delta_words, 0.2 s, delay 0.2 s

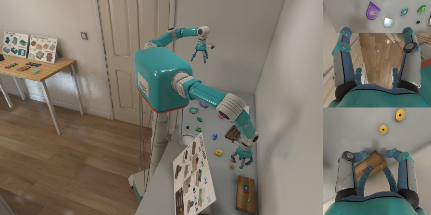R 477 938 805, 2 100 1, 97 -2 -25, 50, tips 0 -32 123, 32 0 123, 0 32 124, -31 0 123. L 315 619 1581, 0 100 0, 43 0 -90, 126, tips 0 73 123, 73 0 123, 0 -73 123, -73 0 123. Base. Camera 1058, 1 57 82, 100 -2 0

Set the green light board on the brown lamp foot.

R left 10 up 20 away 74 tipaway 1 tipleft 1 close 1t500501501i500500500m500500500r500500500 L right 0 B500500500
